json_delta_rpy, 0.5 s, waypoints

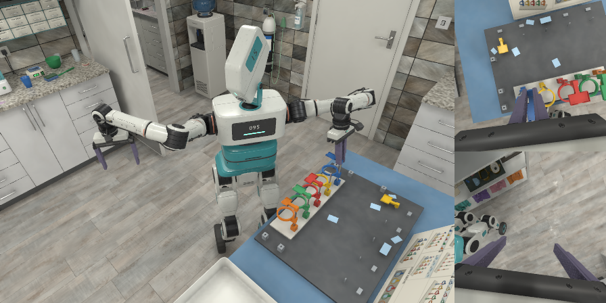R 173 -603 234, 0 0 -100, 0 -100 0, 128. L 341 338 203, 17 10 -98, 50 -87 0, 14. Base. Camera 1204 -282 1079, -76 11 -64, 18 98 -5

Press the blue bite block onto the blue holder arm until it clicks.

{"right": {"position": {"x": -2.3, "y": -1.1, "z": 0.2}, "rotation": {"roll": 0.0, "pitch": -0.2, "yaw": 0.0}}, "left": {"position": {"x": -0.1, "y": -0.3, "z": 0.2}, "rotation": {"roll": 0.1, "pitch": 0.1, "yaw": 0.0}, "grip": 0.00}, "base": {"forward": 0.0, "left": 0.0, "turn_left": 5.1}}
